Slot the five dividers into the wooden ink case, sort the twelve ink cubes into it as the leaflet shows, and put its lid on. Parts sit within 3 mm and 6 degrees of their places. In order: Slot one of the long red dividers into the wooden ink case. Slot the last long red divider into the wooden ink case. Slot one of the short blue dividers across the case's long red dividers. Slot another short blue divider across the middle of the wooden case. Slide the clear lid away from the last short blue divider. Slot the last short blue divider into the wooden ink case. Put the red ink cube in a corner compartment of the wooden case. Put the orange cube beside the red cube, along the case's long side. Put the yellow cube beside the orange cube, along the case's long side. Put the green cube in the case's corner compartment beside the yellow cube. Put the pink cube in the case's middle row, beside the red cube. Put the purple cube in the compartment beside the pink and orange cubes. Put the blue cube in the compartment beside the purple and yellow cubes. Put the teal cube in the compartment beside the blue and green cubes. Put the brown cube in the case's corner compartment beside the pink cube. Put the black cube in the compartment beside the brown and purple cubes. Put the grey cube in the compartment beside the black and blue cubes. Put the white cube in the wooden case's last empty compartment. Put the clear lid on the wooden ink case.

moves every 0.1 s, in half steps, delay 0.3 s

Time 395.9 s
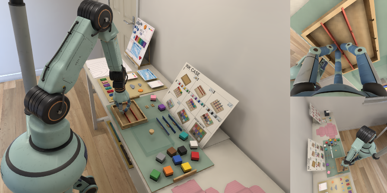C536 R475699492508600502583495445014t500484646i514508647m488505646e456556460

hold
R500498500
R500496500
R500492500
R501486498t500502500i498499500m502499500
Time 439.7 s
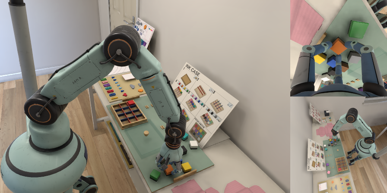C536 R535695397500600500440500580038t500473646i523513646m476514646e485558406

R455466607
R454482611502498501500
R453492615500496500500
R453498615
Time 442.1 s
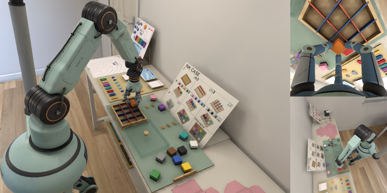C536 R491689502500600500434500575037t500473646i522513646m476513646e460557458

R500528500
R499520502
R500512500t500506498i493497497m507495497
Rt500502499i498499499m503498499
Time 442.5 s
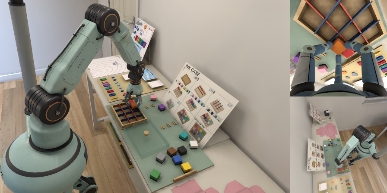C536 R491693501497600502433496574037t500473646i522513646m476513646e463559459

Rt500499500i501501500m499501500
Rt500496500i503501500m497502500
hold
Ri502501500
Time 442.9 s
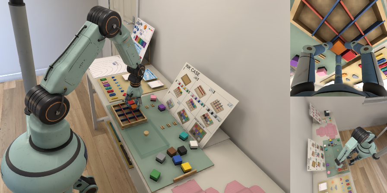C536 R491696501497600502433496574038t500473646i522514646m476513646e464561460

Ri502501500
R500498500t500499500i502501500
R500496500
R500492500
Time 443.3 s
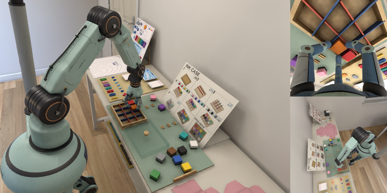C536 R491696501497600502433496574045t500469646i525515646m473515646e464561460

R501488498t500498501i502501501m498501501
R508478485
R522472466
R544478435t500499500i501501500
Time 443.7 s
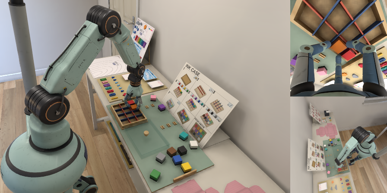C536 R491695501497600502433496574047t500468646i527516646m473515646e463560459

R560492409500502500500
R567498396498504499500
R569500393498504499500
R569500393498504499500
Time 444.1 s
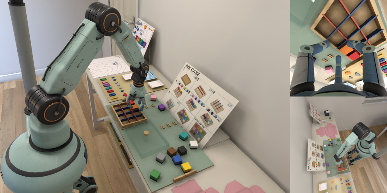C536 R498690491497600502433496574050t500467647i528517647m471516647e464557453

R568500395496504499500
R568500395496504499500
R569500393498504499500
R568500395498504499500
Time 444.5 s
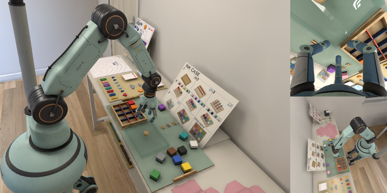C536 R514690465497600502436497577051t500466647i529517647m471516647e473555439

R569500393497504497500
R570500396497504497500
R570500396497504497500
R568500395497504497500
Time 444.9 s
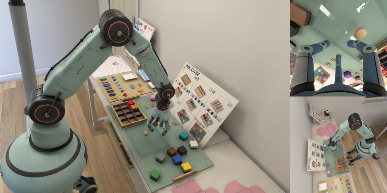C536 R528690445497600502438497578051t500466647i529517647m471516647e479556430

R568500395498504499500
R569500393498504499500
R566504401498504499500
R550516424
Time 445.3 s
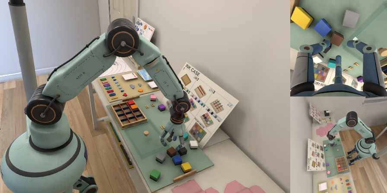C536 R544690419499600501441498580051t500466647i529517647m471516647e487562416

R531524453
R513518479
R504506495
hold
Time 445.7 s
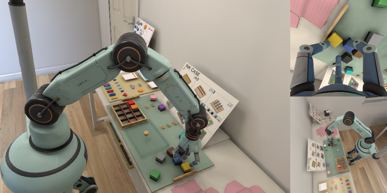C536 R555693402499600501442498581051t500466647i529517647m471516647e493569407

hold
R500508500498500499500
R499514502
R499516502
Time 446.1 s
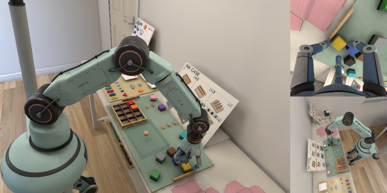C536 R556694401499600501442499581051t500466647i529517647m471516647e494570407

R500514500t500505500i496497500m505497500
R500510500
R500508500t500505500i496497500m505497500
Rt500505500i495497500m505497500
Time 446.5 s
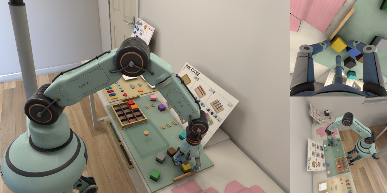C536 R556697401499600500442500581049t500467647i528517647m472516647e495572407

Rt500505500i495497500m505497500
Rt500503500i499500500m501500500
R499502502t500504499i495497498m506497498
R499496502t500507497i491495496m510495495
R499484502t500510496i487493494m513493494
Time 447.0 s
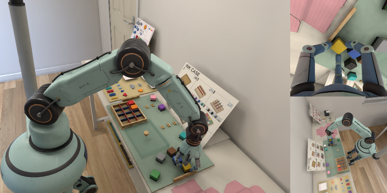C536 R556698401500600500442500582040t500472647i525514647m476513648e495572407

R499452502
R493426508i488494495
R473430540t500508497
R451450574
R438472595500498500500
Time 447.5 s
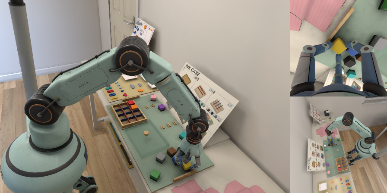C536 R555691402500600500442500582037t500473647i524513646m477513647e491566408

R433490601500496500500
R432500602502496501500
R433502601502496501500
R433500598502496501500
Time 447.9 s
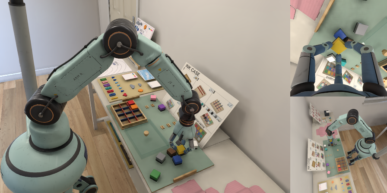C536 R547682415500600500442500581037t500473646i524513646m477513647e483558414

R432500600502496501500
R432500602502496501500
R432500602502496501500
R433500601502496501500
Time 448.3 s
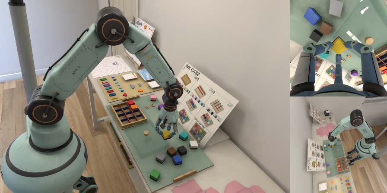C536 R530681440500600500439500579037t500473646i524513646m477513647e474551427

R433500601502496501500
R432500602502496501500
R432502602502496501500
R434510599502496501500
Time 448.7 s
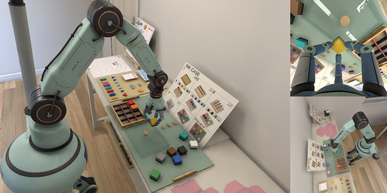C536 R515681462500600500437500577037t500473646i524513646m477513647e467549437

R440522593
R458534567502498501500
R477540536
R492526515
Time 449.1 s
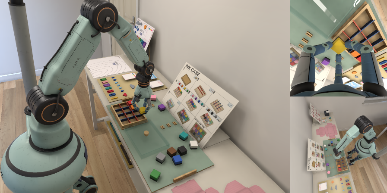C536 R501683484500600500434500575037t500473646i524513646m477513647e462551448

hold
R500502500i488495496
hold
hold
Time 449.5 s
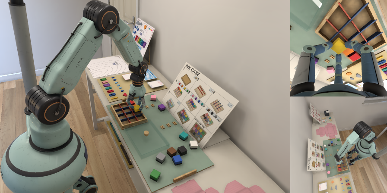C536 R496689491500600500434500575037t500473646i524513646m477513647e463555452

hold
R502512501
R502526501
R502530501
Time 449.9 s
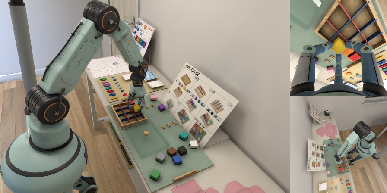C536 R496689491500600500434500575037t500473646i524513647m477513647e463555452

R500528500
R500520500
R500512500t500506498i491496497m509495497
Rt500502499i497499499m503498499
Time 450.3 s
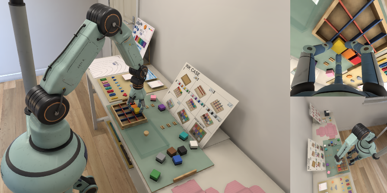C536 R496695491500600500434500575037t500473646i524513647m477513647e465559455

Rt500499500i501501500m499501500
Rt500497500i503502500m497502500
Rt500496500i504502500m496502500
hold
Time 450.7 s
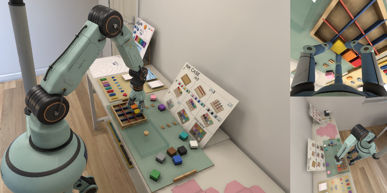C536 R496696491500600500434500575039t500472647i524514647m477513647e466559456

hold
Ri503502501m497502501
hold
R500500500
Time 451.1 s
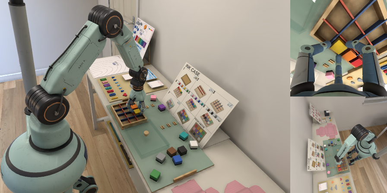C536 R496696491500600500434500575045t500468647i526515646m475514646e466559456

R500498500
R500494500
R501486498t500499500i501501500m497502500
R502468489
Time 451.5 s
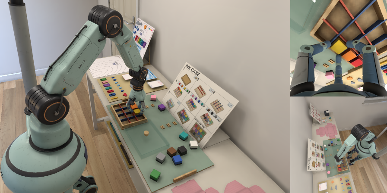C536 R496696491500600500434500575048t500468647i528516647m473515647e466559455

R505452470t500498500m499501499
R514452432500498500500t500499500
R523460395
R527476375
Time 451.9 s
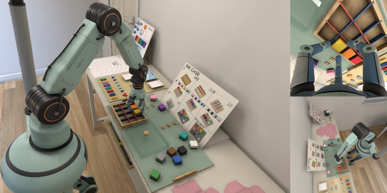C536 R497690489500600500434500575051t500467647i529517647m470517647e464555451

R528492371499498502500
R528500373
R528502373
R528500371498498499500
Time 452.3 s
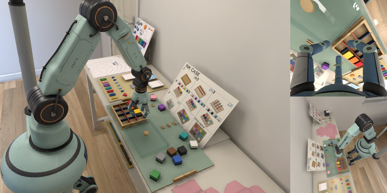C536 R502684467500600501433499574051t500467647i529517647m471517646e463548440

R527500369
R528502368
R529502369497498500500
R530500372
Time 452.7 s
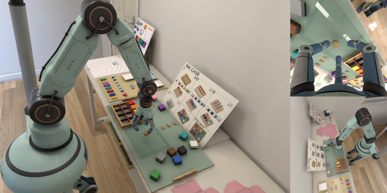C536 R508684436499600501432499573051t500467647i529517647m471517646e466545424

R528504371
R528516373498498499500
R526530382
R520544414
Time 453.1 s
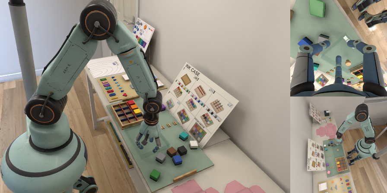C536 R514684411499600501431498573051t500467647i529517647m471517646e469545415

R512550452
R506534481
R502512494
R498502499
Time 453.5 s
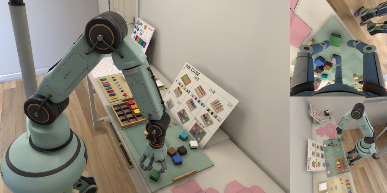C536 R518691390499600502431498572051t500467647i529517647m471517646e476551402

hold
R500502500
R500508500
R500514500499498502500
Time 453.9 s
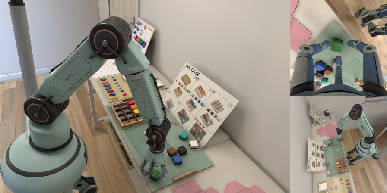C536 R518694389500600501431499572051t500467647i529517647m471517646e480554401

R500516500
R500514500t500505500i495497499m504498500
R500510500
R500506500t500505500i495497500
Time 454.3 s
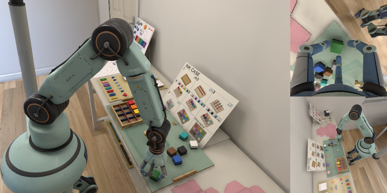C536 R518697388499600500430499572051t500467647i529517647m471517646e481555401

R500504500t500505500i496498500m504498500
Rt500505500i496498500m504498500
Rt500501500i496497500m501499500
R500498500t500502499i497498499m502498499
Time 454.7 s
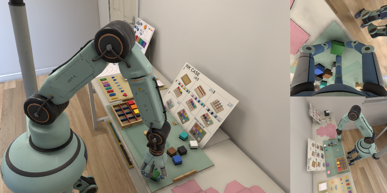C536 R518698389499600500430499572041t500472647i524514647m474515646e482556400

R499490502t500505497i493496497m506496497
R498478506500502500500t500507497i492496496m508495497
R493456526500506500500i493496497m508496497
R489438552500510500500
R484438585500516500500t500507498i492495497m509496497
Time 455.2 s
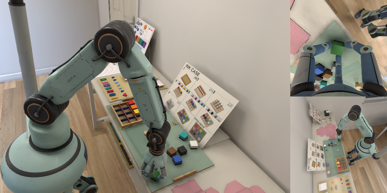C536 R518697389499600500430499572038t500473646i523513646m475514646e481555401

R478452608500520500500t500508498i491494497m510495497
R477470621500522500500t500509497i490494496m511494496
R476484625502524501500
R473494628502524501500t500508497
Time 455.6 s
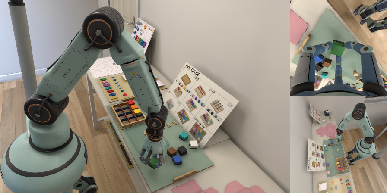C536 R515685403500600500438500578038t500474646i522513646m475514646e470546411

R475500629502524501500
R475502629503526500500
R476502628503526500500
R476500628502524501500
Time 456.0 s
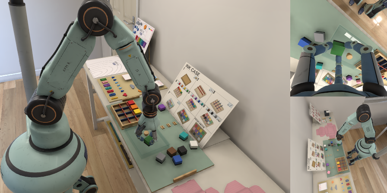C536 R510681430500600499452501588037t500474646i523513646m476514646e465544423

R476502631502524501500
R475510629503522500500
R477520621504516501500
R483534586503510503500
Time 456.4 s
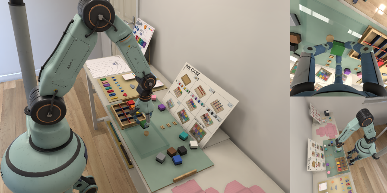C536 R505681453500600499467501594037t500474646i523513646m476514646e463545432

R491542550502506501500
R497530521
R499512507t500506498i491495496m509496497
Rt500505498i492495497m508496497
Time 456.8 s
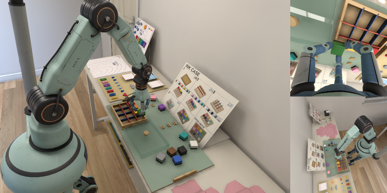C536 R501685477499600499479501598037t500474646i523513646m476514646e464551444

Ri493496497
R500502500
R498512499501498498500m508497497
R497524497501496498500
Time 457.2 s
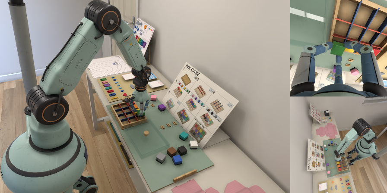C536 R500689480499600499480500598037t500474646i523513646m476514646e465553447

R498528499
R500528500
R500520500
R502512501t500504499i494497498m505497498
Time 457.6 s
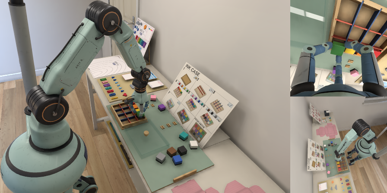C536 R500692480500600500479500598038t500474646i523513646m476514646e466554448

Rt500501500i498499500m502499500
R500502500t500499500i501501500m499501500
Rt500497500i503502500m497502500
hold
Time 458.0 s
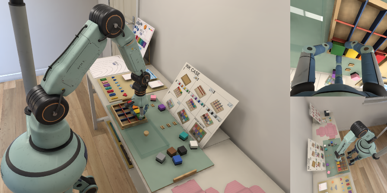C536 R500696480500600500478500598038t500474646i523513646m476515646e468557450

hold
Rt500498500i502501500
Rm501500500
Rt500498500i502501501
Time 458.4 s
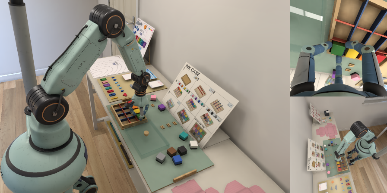C536 R500696480500600500479500598043t500472646i525515646m473516646e468557450

R500498500i502501501
R500496500
R500492500
R500486503t500499500i501501500m499500500
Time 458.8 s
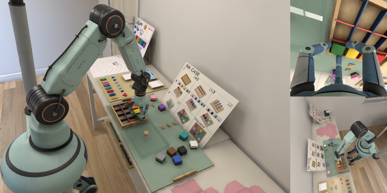C536 R500696480500600500478500598045t500470646i526515646m473516646e468557450

R507474517500496500500t500498500i502501500m498501500
R517464536500490500500
R533470571500478500500
R547484605500468500500t500499501
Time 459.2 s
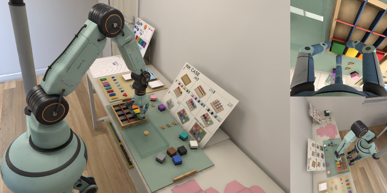C536 R500694481500600500478500598047t500469646i527516647m473516646e467556449

R555496622500464500500m499500501
R555500622500462500500
R555502622500462500500
R550506616501464498500
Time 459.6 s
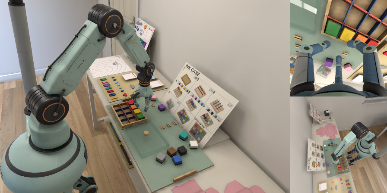C536 R508689498500600500461500592050t500467647i529517647m472517646e469563457

R539522590501472498500
R525536554503484500500
R511526523503494500500
R503510505
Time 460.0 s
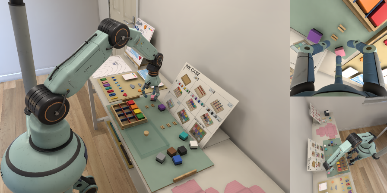C536 R519690524499600499437500578051t500467647i529517647m471517647e473581469

R500500500
hold
hold
R501508498
